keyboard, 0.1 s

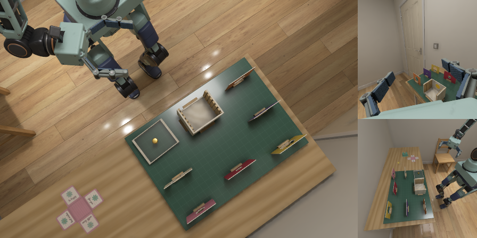R -131 685 282, 100 7 -5, -3 -21 -98, 138. Base. Camera 1070, 0 99 13, 100 0 0

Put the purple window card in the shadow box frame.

B 2 9 0.0
